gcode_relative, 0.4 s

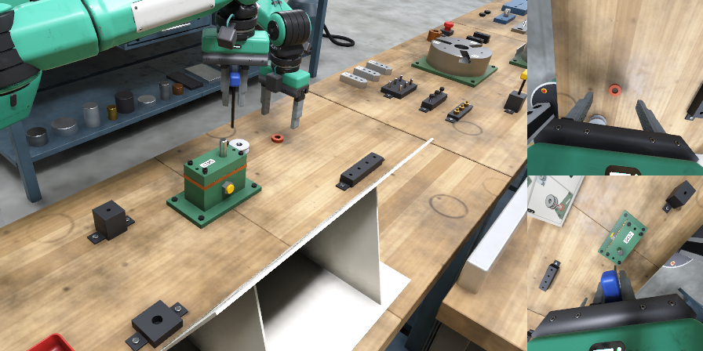R 605 195 203, 0 0 -100, -85 -53 0, 17. L 604 419 67, 0 0 -100, 97 -23 0, 80. Camera 985 -468 580, -34 74 -58, 88 46 7

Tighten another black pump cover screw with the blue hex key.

T1 G91 G1 X-6.8 Y1.7 Z-1.5 A0.2 B0.4 C45.0 S0.0
